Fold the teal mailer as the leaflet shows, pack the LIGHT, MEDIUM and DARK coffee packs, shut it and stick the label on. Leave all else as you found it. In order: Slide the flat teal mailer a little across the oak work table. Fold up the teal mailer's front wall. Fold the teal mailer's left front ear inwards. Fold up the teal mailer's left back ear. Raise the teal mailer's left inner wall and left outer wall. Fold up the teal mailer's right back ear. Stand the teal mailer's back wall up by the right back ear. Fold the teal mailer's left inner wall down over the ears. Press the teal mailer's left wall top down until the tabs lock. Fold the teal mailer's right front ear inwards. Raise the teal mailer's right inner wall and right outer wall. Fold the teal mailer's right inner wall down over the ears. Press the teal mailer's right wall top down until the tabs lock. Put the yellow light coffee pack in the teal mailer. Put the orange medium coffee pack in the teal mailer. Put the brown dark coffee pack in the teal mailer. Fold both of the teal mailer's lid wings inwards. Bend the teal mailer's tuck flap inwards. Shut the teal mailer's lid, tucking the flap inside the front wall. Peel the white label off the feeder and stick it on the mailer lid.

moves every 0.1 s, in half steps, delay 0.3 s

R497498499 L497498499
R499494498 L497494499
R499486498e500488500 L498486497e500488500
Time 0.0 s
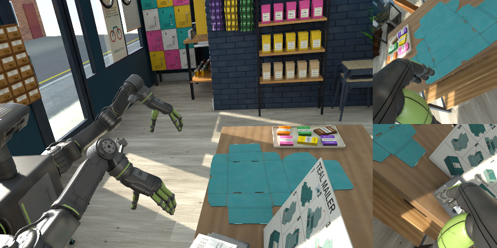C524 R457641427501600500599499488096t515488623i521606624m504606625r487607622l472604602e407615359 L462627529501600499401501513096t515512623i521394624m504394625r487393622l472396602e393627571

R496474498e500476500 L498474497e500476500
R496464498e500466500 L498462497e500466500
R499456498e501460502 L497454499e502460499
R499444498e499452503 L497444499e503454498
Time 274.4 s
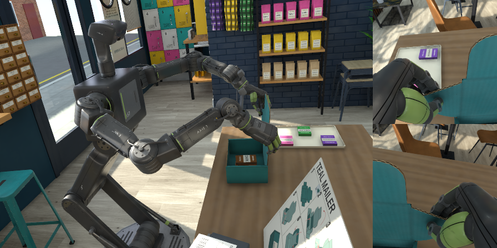C524 R555631483519589542590501456000t516543621i521555623m504558624r487561621l473558609e454614452 L566632554505588453401499489000t516456621i521444623m504440624r487438622l472441609e499585640

R483498506502534503500t503523488i499486494m501492497 L483496499499466503500t503478489i499513495m501507497l500501500
R481498507502538503500l500499500 L478496499498462504500l500502500
R482498509502538503500 L477498498499462506500
R483498511505536504500 L481498496497462507500t503477488m500508497
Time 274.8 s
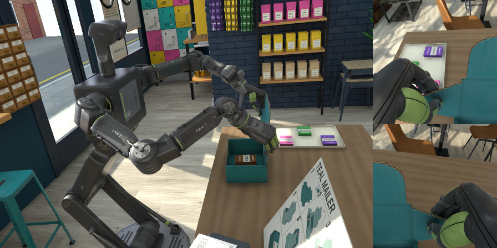C524 R554631484523589541585503447000t516543621i521555624m504558624r488561621l473556609e454615452 L565632554509588454403498478000t516456621i520444623m504441624r487439621l472441609e499584639

R484498512506536506500 L481498493497462507500i500513495r501505498
R483500515507536507500 L479498489495462508500e510494463
R483500518509536506500 L477498486494464509500e509492461
R483500522511536507500 L478498483490464511500e509498461
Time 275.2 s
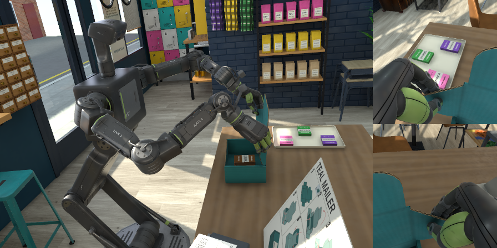C524 R551630485531588536567506426000t515543621i519555624m504558624r488561621l473556609e454616453 L562631554518588456413494451000t515456621i520445624m505441624r487438621l472443609e501583634

R488500522510526505500 L482498486491472508500e508502467
R495500515507512503500 L489498490e504502481
R498500508 Lt504476488i499515494r501502500l501501500e502502492
hold
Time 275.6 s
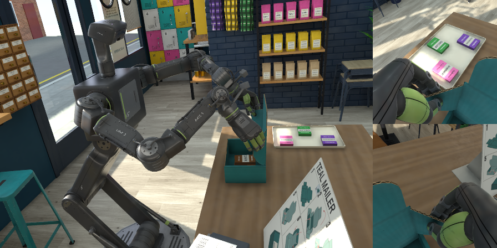C524 R548630488536588532545514412000t515543621i519555624m504558624r488560621l473556609e458616458 L558631552524587458429486431000t516456621i521445624m504441624r487439621l472443609e503582627

hold
R496500519508510502500t504524488i501485494r499499500 L490498485493488507500
R494500532515522505500 L483500473488476510500
R498500542517524504500r500498499e522498531 L484500463485476510500
R504502540514516503500t503521490i500486494m500495498r500498500 L488500462485484507500t502479489i498515493m500505498r500502499
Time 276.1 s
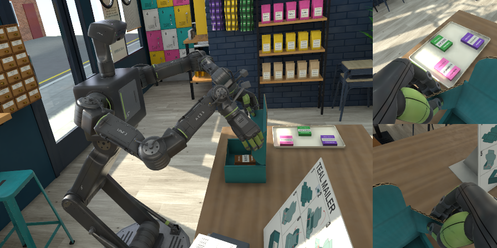C524 R548630489537587532542515410000t515543621i519555624m504557624r488559621l473556609e459616459 L557631551525587458432485428000t517456622i522445625m504442624r488440621l473444609e503582625

R503502524506500501500t500515494i500489496m500498500r500499500 L493502478495500503500t500485493i498511495m500501500r500501500
R500502507497486499500t499509496i500492497m500499500r500501500 L498502497503514498500t499490496i498508497m500500501
R499502498493478497500t499503499i500496499r500501500 L500500507507520496500t499497499i500503499m500500501r500499500
R499502494492478498500t499499500i499500500m500501500r500502500l500501500 L500500512508522495500t500501500i501499501m500498500r500497500l500498500e497494518
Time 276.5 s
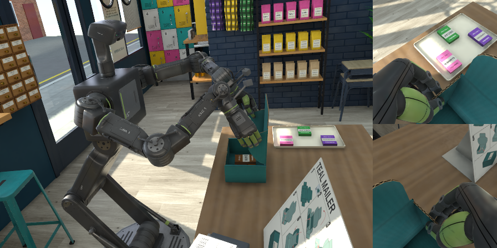C524 R547630494540585534525525406000t518543622i521558625m504556624r488557620l473556609e463616465 L555631546528585455447474419000t519457622i522442625m504444623r488442620l473444609e505583619

R499500491489478497500t500497500i500503500m500504500r500503500l500503500 L501500513508522495500t500503500i501497501m500496500r500495500l500496500e497494518
R500500488489476497500t500500499i500501500m500502500r500501500l500501500 L504500514508524495500t500500499i501500500m500499499r500499500l500499500e497498521
R500500486490472495500t500498500i500502500m500503500r500503500l500503500 L507500515509528492500t500502500i500499500m500498500r500498500l500498500e495500527
R504498483491466494500t499492500i500506500m500506500r500506500l500509500 L508498514508532490500t500507500i500495499m500495500r500495500l500492500e493498530
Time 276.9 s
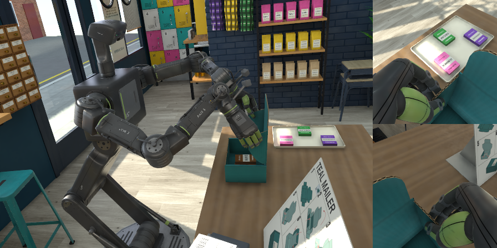C524 R547630493538586533535520408000t518541623i520558625m504556624r488558620l473556609e461616462 L555631547526586456438480424001t518458623i522441625m504444624r488441620l473444609e504582622

R505498482490464492500t498488501i500510500m500511500r500507501l500508500 L508496514508534490500t498513502i500490500m500490501r500493501l500492500
R503494482490466492500t498489502i501507501m500509501l500510500 L510494515508534490500t498511502i499493500m500492501r500496501l500492500
R496474482485470488500t498490501r500505501l500508500 L503476520509530485500t498510501i499495500m500493501r500495501l500492500
R489458483483474485500t499494501 L498460523511526479500i499499500m500498501r499497500l500495500
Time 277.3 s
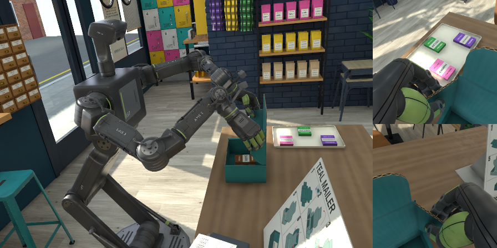C524 R548631490534588534554511416007t518539622i520562625m504560624r488562620l473560609e457616457 L557632550522588457423489437007t518461622i522438625m504440624r488438620l473440609e503581627

R491456482484476482500l500503500 L497458521510524478500t499504500
R497464480487476480500t500500501i500499500m500499501r500499500l500499500 L502466518507526477500t499501500i500501500m500502500r500501500l500501500
R507482481490472480500r500499500 L512482516503528479500r500501500l500501500
R515494483493470481500i500498499m500501500r500498500l500498500 L522492512502530480500t499500500i499500500m499500500r500502500l500502500
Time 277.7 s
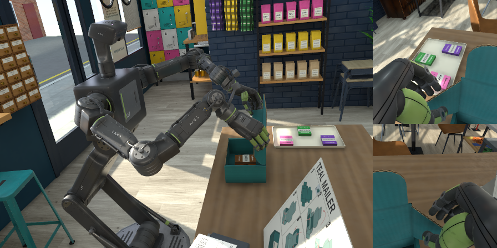C524 R548627486534589532572498430028t516526624i521569626m504569625r488569621l473571609e452615451 L558627554522588459410502456028t516473624i521431625m504431625r488431622l473429609e500580636

R520500483494470483500t500506499i500496499m500499499 L525498510500530481500t500495500i500502500m500501500e487510532
R517500482494470483500t500502500i500499500m500499500r500497500l500497500 L522500510500530481500t500497500i500504500m500503500r500503500l500503500
R515502483494472483500t500506499i500497500m500497500r500494500l500494500 L520504509501528483500t501492498i500504499m500502499l500502500
R513512487493476485500t500509497i500496499m500497499 L516514507502524485500t500497500i500504500m500504500r500504500l500504500
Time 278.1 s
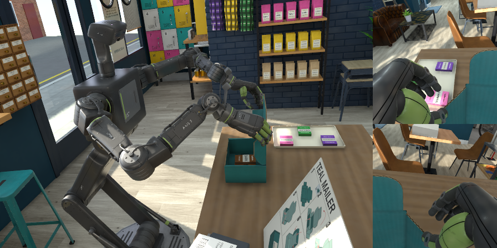C524 R550622482540586532583481447027t515526625i521568626m504568626r488568621l473570609e447616446 L561623557528586457405519476028t515475624i521431625m504432625r487432621l473430609e497581644

R510532496t500510497m500497499 L512530500501514490500t500496500i500502500m500501500
R505550504499496498500t500507498i500496499 L506548494t501487496i500507498m500503499
R503540505m500498500r500499500l500498500e498512504 L500534493t500499500i500501500m500501500r500501500
Rt500503500i500497500m500498500r500499500 L498510497t501490497i500506498m500504499
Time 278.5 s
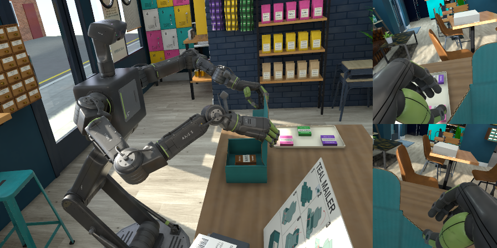C524 R554623479543583537589469466019t516532624i521564625m504566625r488563622l473565609e443617443 L566624559529583452405531496019t516468623i521435625m504435625r487435621l472433609e494584650

Rt500505499i500497500m500497500r500498500l500498500 Lt499505502i500497501m500499501
Rt500506498i500496499m500497499r500498500l500498500 Lt500493498i500503499m500502499
R497498502t500507498i499496499m500496500r500497500l500498500 Lt499504501i500498501m500499500
Rt498489503i500504501m500500501r500503500l500503500 Lt500496499i500502500m500502500
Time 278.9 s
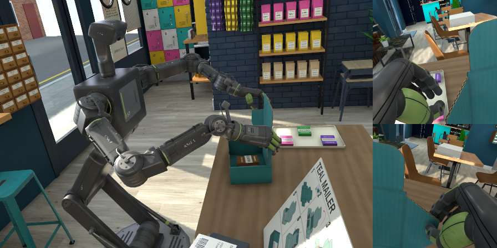C524 R555630479543582537589468468009t516538622i521560624m504564624r488561621l473563609e442619444 L567631558529582451405532498010t516463622i521439624m504437625r487437621l472435609e495588649

Rt498486504i500505502 L499498498t499506502i500497501m500499501
Rt498485504i500506502 L499498498t500499500i499500500m500500501
Rt500495501i500502500 Lt499508502i500498501
Rt500501500i500499500
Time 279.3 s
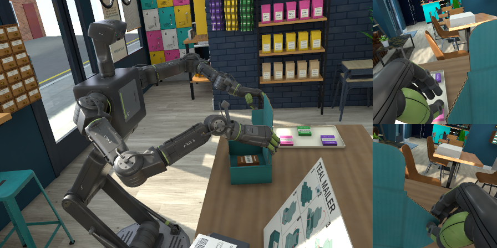C524 R555630479543582537589468468004t516541622i521559624m504560624r488559621l473561609e442619444 L567631558529582451405532498008t516461622i521440624m504438624r487437621l472435609e495588649

Rt501504499
Ri500499500
R496486498
R491468494
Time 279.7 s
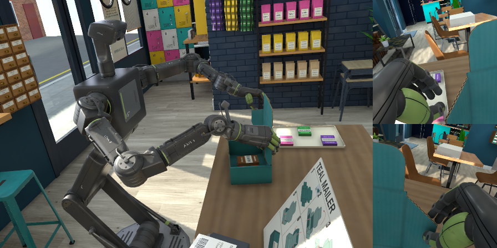C524 R555630479543582537589468468019t515528625i521563625m504562625r488563622l473565609e442619444 L567631558529582451405532498013t515466624i521438625m504438625r487437621l472435609e495588649

R493452493
R499450494
R513462494
R531482493
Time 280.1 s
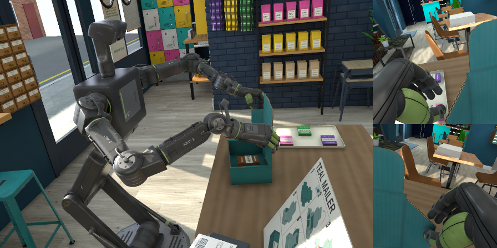C524 R554627479543582537589468468016t515531624i521562625m504562625r488563622l473565609e442618443 L567631558529582451405532498016t515468624i521438625m504438625r487437621l472435609e495588649

R535504492
R523522495
R507536500
R497544502
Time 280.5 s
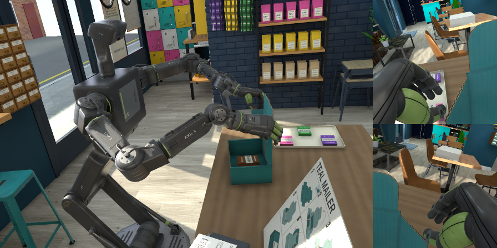C524 R557620477543582537589468468016t515531624i521562625m504562625r488563622l473565609e446614444 L567631558529582451405532497016t515468624i521438625m504438625r487437621l472435609e495588649

R496536500
hold
R498502501
hold
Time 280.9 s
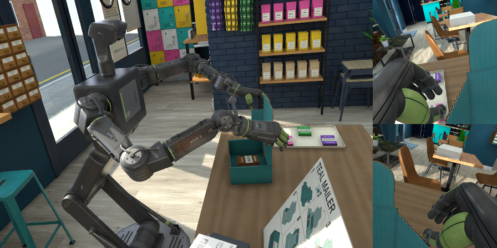C524 R561628477543583537589468468016t515531624i521562625m504562625r488563622l473565609e446618447 L567631558529582451405532498016t515468624i521438625m504438625r487437621l472435609e495588649

hold
R494498506502498499500t500497500i500503500m500503500r500502500l500503500 L493498497498498501500t500503500i500497500m500497500r500498500l500498500
R491500508t500494500i500506500m500506500r500505500l500505500 L490498495497496499500t500506500i500494500m500494500r500495500l500495500
R489500509502496499500t500495500r500505500l500505500 L489500493497496499500m500495500
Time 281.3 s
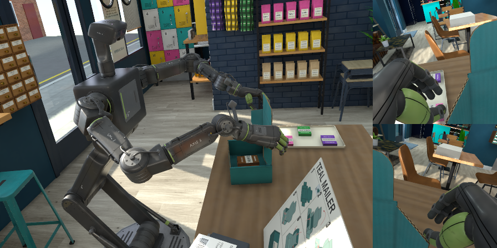C524 R561630477543582537589468468016t515531624i521562625m504562625r488563622l473565609e446618447 L567631558529582451405532497016t515468624i521438625m504438625r487437621l472435609e495588649

R490500511502496499500t500495500i500505500m500505500r500505500l500505500 L490502495t501506500i500495500m500495500r500495500l500494500
R490502511502496499500t500496500i500504500m500504500r500504500l500504500 L488500496498496501500i500496500m500496500r500496500
R490502511502496499500t500494500i500505500m500505500r500505500l500505500 L488500496t501506500i500495500m500495500r500494500l500494500
R490500511503496501500t500493500m500504500r500504500l500504500 L489500493499496498500t500505500m500496500r500496500l500496500
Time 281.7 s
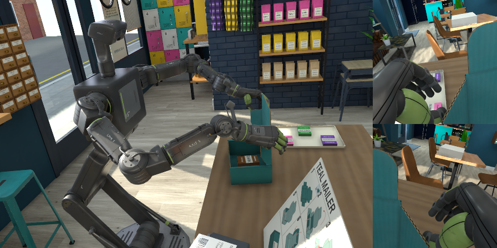C524 R559630479542582539590468470026t515527624i521567625m504567625r488567622l473570609e446619446 L565631557530581451405532495026t514474624i521433625m504433625r487432621l472431609e495589648

R490500511503496501500t500492500i500505500m500505500r500505500l500505500 L489500493497496499500t500508500i500495500m500495500r500495500l500495500e505500490
R490500511502496499500t500492500m500504500r500504500l500504500 L489500493498496501500t500507500
R491500513502496499500t501492500i500505500m500505500r500505500l500505500 L489498493498496501500t500508500i500495500m500495500r500495500l500496500
R492502517504496502500t501493500 L487502487497498502500t501506500l500497500
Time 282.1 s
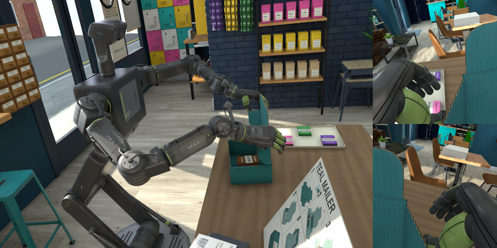C524 R558631481541581542591469472037t515521624i521572625m504572625r488573622l473575609e445620446 L564632555532581451406532492037t515479624i521428625m504427625r487427621l472424609e496590648

R495502522507496503500t501493500i500504500m500504500r500504500l500504500 L490502480492500503500t501507500i500496500m500496500r500496500l500496500
R496502528509498504500r500503500 L491502475490502504500i500497500
R496502528511498503500 L492500476492502505500t502503501r500498500
R497500518t502498500 L494500483
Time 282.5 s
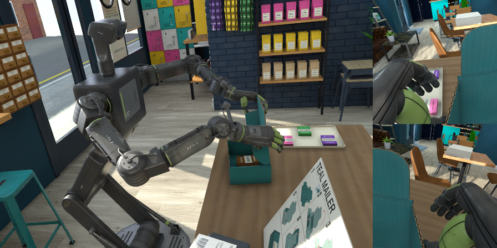C524 R556631484539580544592470474050t514513624i521578625m504578625r488578622l472580609e444620446 L562632553532580449405530489050t514487624i521423625m504422625r487422621l472420609e496590646

R498498508t503499500 Lt503500501
Rt503500500 L497498499497500499500t503499500
L498498501
Rt504501501 Lt503499500
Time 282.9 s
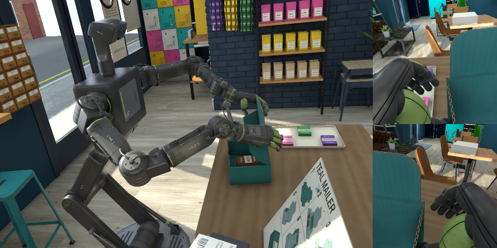C524 R556632488537578549592473474054t513510624i521579625m504580625r487580622l472582609e445621447 L561633549529579445404527489055t514490625i521420625m504420625r487420621l472418610e498592644

Lt503499500
Rt504501501 Lt503498500
hold
R496500505504500500500t501502500i500499500m500499500r500498500l500499500 L497500495496500500500t502498500i500501500m500501500r500502500l500501500
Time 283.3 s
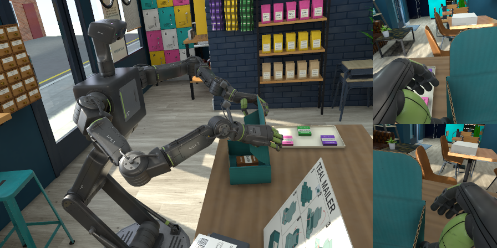C524 R556632488537578549592473474053t514512624i521579625m504580625r487580622l472582609e445621447 L561633549529578444404527489053t514488624i521420625m504420625r487420621l472418610e497592645

R493506516514498500500t501507500i500496500m500498500 L495506484488504503500t501493500i500504500m500502500
R492510524521496499500t501513498i500492499m500496499r500497500l500497500 L493512478482506504500t501486498i500508499m500504499r500503500l500503500
R491514527522496501500t502520496i500488498m500493499e494516501 L492514476477506505500t502478496i499512498m500507499
R494512525522496501500t502517496i500489498m500492499r500496500l500495500 L492512476477506505500t503480496i499512498m500508499r500504500l500505500e501524494
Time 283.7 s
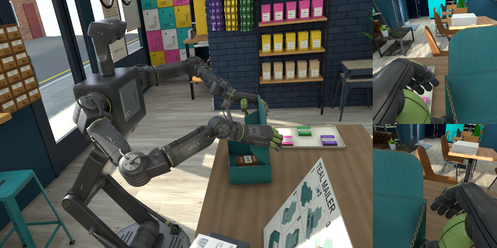C524 R556632490537576553593474473048t514516624i521578625m504579625r488579622l473582609e444622447 L560633547527576441404526489049t514485624i521421625m504421625r487421621l472419609e497593645

R498510520518496503500t502508498i500493499r500491500l500491500 L497510480482506504500t503485497i500510499m500508499r500507500l500507500
R502506515514494503500t502505499i500494499 L502506485487508506500t503486496i500510498m500506499r500508500l500508500
R504506514512494504500t501502500i500496500 L501506487490506506500t502494498i500506499m500502499
R504506514512494504500t502507499i500494499m500498500 L501506487490506506500t501500501i500505500m500503501r500508500l500507500
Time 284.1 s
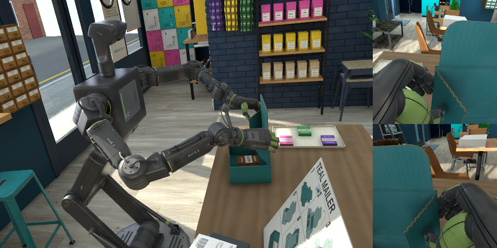C524 R555635495534568565594479473023t515532621i521570624m504571624r488574622l472576609e444626448 L559636542522567429403521490021t515466621i520431624m504429624r487425621l472424610e497598644

R505506516514494503500t501508498i500494499 L500506486487506506500t500506503i500503501l500506500
R504506514513494501500t502514495i499490497m500496499 L501506487489506505500t500502502i500505500m500503501
R504506514511494503500i499490497 L501506487492506505500t501493498i500506498m500503499
R504504510507494503500t502514495i499484496m500491498r500498500l500498500 L501504490493504504500t503485494i500507497m500504498
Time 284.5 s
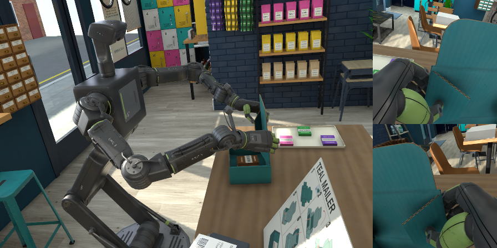C524 R556636497529563572596484475017t515536621i521567624m504569624r488569622l472571609e445626450 L560637540516562423402516493014t515462620i521435624m504433624r487433622l472431610e497600644

R504504507507496503500t501510497i500485496m500492499r500493500l500493500 L500504493493504504500t503484494i500507498r500504499
R501502506504496502500t501509497i500486496m500493499r500493500l500493500 L502502496495504503500t502488495i500506498m500503499
R501504506504496502500t501512495i500485495m500494499r500493500l500493500 L504500495497504502500t500501501i500502500m500500501r500502499
R503506508504496502500t501513495i500484495m500493498r500495500l500495500 L503500493497504502500t500497500i500507499m500503500l501504500
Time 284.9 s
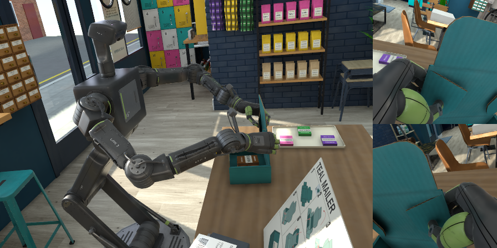C524 R557637500525557578597488478002t516545619i520561623m504563623r488567622l472569609e447628453 L561638537510557419401512496004t516457619i521439623m504437623r487436621l472434610e498602643

R504506510504496502500t501514494r500495498 L502502492495504503500t501494498i500508498m500504499r501502500
R503508512505494504500t501515493i499484494m500493498r500495498l500497500 L503502493495504503500t502489496i499510497m500505499r501501500
R501508513505494504500t501516493i498484494 L500502493495504503500t502486494i499510496r500502500l500502499
R501508513504496502500r501497499 L500502493t503483492i499512496m500504499r500503499l500502499
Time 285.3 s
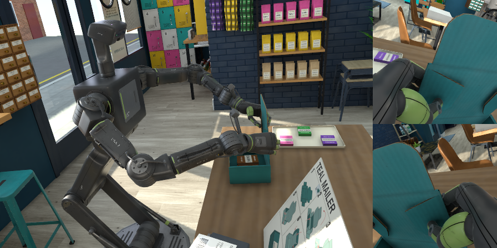C524 R558637500523555580597489479002t516544619i521560624m504561624r487561622l472562609e448628454 L561638537507555417401510498004t515458620i521440624m504438624r487438621l472436610e498602642

L497502492498502501500
Rt501516493i500483494l501498499 Lt503481492i500514495m501506498l500501500
L496502493t503482492i500515494m501507498
hold
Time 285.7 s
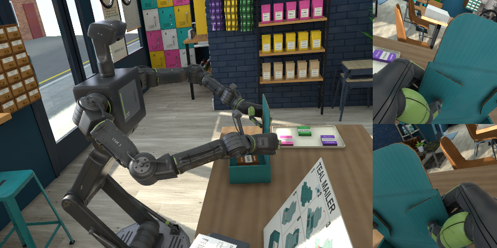C524 R559637500521552583598491481001t516544620i519560624m503560624r488560621l472560609e450628456 L562638536504553415400508500002t515457620i520440624m504440624r488439621l472438609e498602642

hold
L496502493500500500500
R494508513497498502500t500515493i501483493m501493497r500498499l500500501 L494500494502498499500
R493508511494500501500t499510496i501487495m501494498r500499500 L492500495503498498500t502485494i499514495m500506498
R492506510494502501500t498506498i501489496m501495498 L492498498503498498500t502488495i499512496m500505498r500501500
R492506510496500500500t497503500i500491497m500496499r500499500 L492498498503498498500t501490497i499511497
Rt497501500i500492497m500497499l500500499 Lt501491497i499509497m500504499
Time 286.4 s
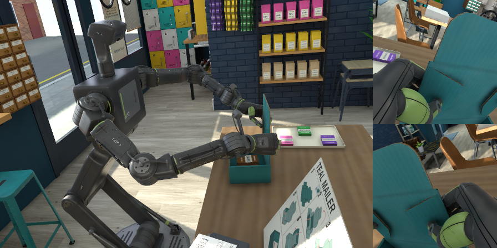C524 R559637500521552582598491481001t516544620i520560625m504560624r488560621l472559609e450628456 L562638537505553415400509499002t515457620i521440624m504440624r488439621l473438609e498603642

Ri499493498m500498499 Lt501492498i499508498m500503499
Rt499504499m500497500l500499500 Lt501493498i500506498
Rr500501500 Lt501494498i500505498m500502499
R497504507498500501500t500502499i500497499m500499499r500501500l501500500 Lt501497499i500503499m500501500r500501500l500501500
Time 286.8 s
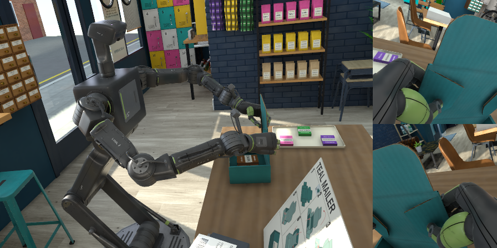C524 R558637500522555581597490480003t514541622i521559624m504560624r488560622l472559610e449628455 L561638537507554416401510498003t515459621i521442624m504440624r488439621l472438609e498603642

R496504505496502500500t500501500i501500500m500500499r500499500l500500499 L494498499504498500500t500499500i499500500m500501500r500501500l501500500
R493502504494502499500t500499500i501501500m500501500r500501500l500502500 L494498501506496499500t500502500i500498500m500498500r500498500l500498500
R493500500494502499500t500497500i500503500m500503500r500503500l500502500 L494498501505496497500t500503500i500497500m500497500r500497500l500497500
R492498498494504499500t500499500i500501500m500502500r500502500 L495496503505496497500t500501500i500499500m500498500r500498500l500498500
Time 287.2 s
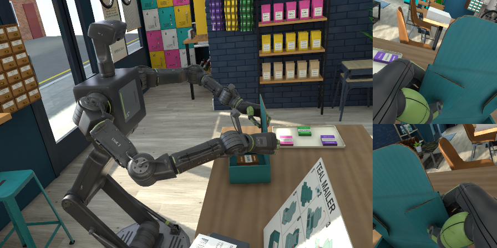C524 R558637500523555580597490480004t513540622i521559624m504559624r488561622l472559609e449628455 L561638537507555417401510498004t514460622i521441624m504440625r488439621l472438609e498603642

R493496497494504499500t500498500i500502500m500503500r500503500l500503500 L494494506505496497500t500502500i500498500m500497500r500497500l500497500
R494496494493504497500t501490501i500507500m500508500r500508500l499511500 Lt500503500i500497500r500497500l500497500
R492492491491506496500t502486501i499510500m500510500r500509500l499512500 Lm500498500
R490490488488506496500t502482502i499513500m500510501r500509500l500512500 Lm500499499
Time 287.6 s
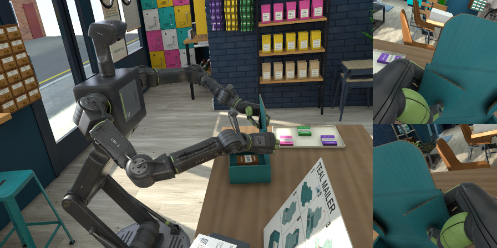C524 R557637500525558578597488478011t513537622i521562625m504563624r488563622l472561609e448628453 L561638537510558419401512496011t514463622i521438625m504437625r487436622l472435609e498603642

R490488488486506497500t502484501i500507500m500505501l501507500e492484484
R491488489486506497500t502485501i500505501m500504501r500505500l501506500
R491488489487506494500t502489500l501504500 Lt501499500
R490488485484508493500t501490499i500504500m500505500r500505500l500505500 Li500501499
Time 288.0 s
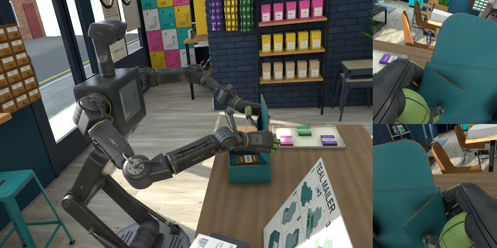C524 R556636498529563572596484475037t515522624i521574625m504573625r488573622l471574609e446627451 L560638538511558420401513495017t514466622i521435625m504434625r487433622l472433609e497602643

R491486478478508495500t500498500
R491482470473508495500t499503500i500503500m500504500r500504500l500504500 Lt502498499
R491482468472508494500t499506501r500502500 Lm500501500
R495482465474506493500t499506500i500499500m500499500r500499500l501500500 Li499502500
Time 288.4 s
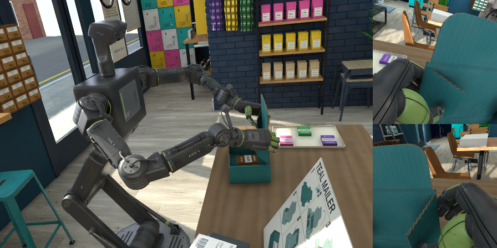C524 R555634494536569563593477472055t516508624i521578625m504577625r488578622l472580609e443625447 L560638538511558420401513495017t514466622i521435625m504434624r487433621l472432609e497602643

R499482465478504495500t500504500i500497500r500499500l500499500 Lt502507502i500497501m500498501r500502500
R498464475477504498500t500504500m500497500r500497500l500498500 Lt501503502i500499501m500499501r500504500l500502500
R496428493472502501500t500507500i500497500l500498500 Lt501498501i501501500m500501500
R495402510467500504500t500503500m500497500r500497500l500498500e537436503 Lr500502500
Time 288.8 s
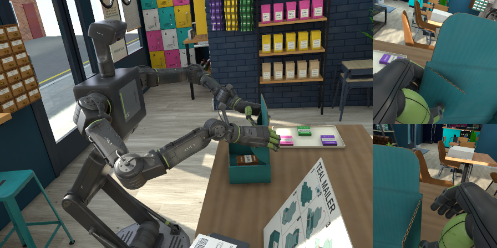C524 R554631486542578546590467473051t515513624i521579625m504579625r488580622l473582609e442622444 L560638538511558420401513495017t514466621i520435624m504434624r487433622l472432609e497602643

R496400524467500507500t500507500i500496500l500497500e544428510 L497498502r500502499l500502500
R500412533468500506500t500501500i500498500m500497500r500497500 Lt500498500m500501500l500502500
R504424545473500505500t500505500i500497500m500499500l500497500 Lt500500501
R509438556482500504500t500499500i500501500m500499500 Lt500501500r500501500l500502500
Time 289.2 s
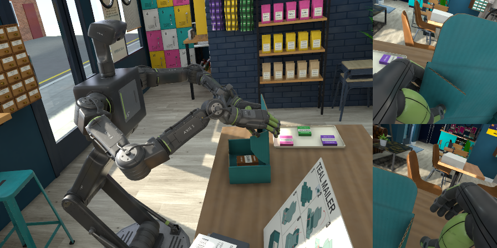C524 R554616484542586528591463479043t515518624i521576625m504576625r488577622l473580609e445613444 L560638538511558420401513496019t515468623i521435625m504434625r487435622l472434609e497602643

R512452568i500501500
R515466580497500499500i500501500 Lt500501500i500499500
R519478590
R517486579 Lt500501500
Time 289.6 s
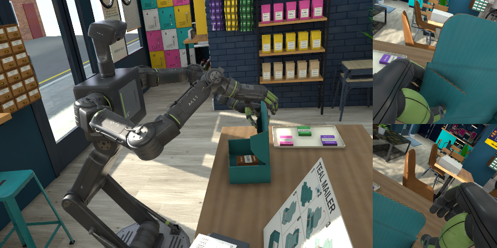C524 R555602494538591513592464485038t515521624i521574625m504574625r488575622l472577609e456601450 L560638538511558420401513495019t515469624i521435625m504435625r487435622l472437609e497602643

R508492542e520488528
hold
hold
hold
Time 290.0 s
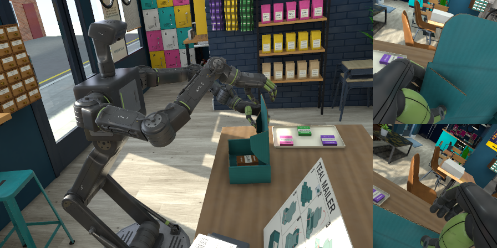C524 R559598511539591512592463485040t515520624i521575625m504574625r488575622l472577609e465597461 L560638538511558420401513495021t515470624i521434625m504435625r487435622l472437609e497602643

R497500499
hold
hold
hold
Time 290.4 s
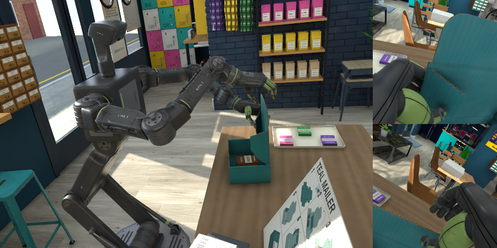C524 R559598511539591512592463485040t515520624i521575625m504574625r488575622l472577609e465596462 L560638538511558420401513495022t515471624i521434625m504435625r487435622l472437609e497602643

R497520499r500498500l500498500
R500542500500502500500t500506500i500497500m500499500r500496500l500496500
R500552500t500504500i500495500m500496500
R500544500500502500500t500511498i500494499m500497499
R497526499t500501500i500498500m500497500
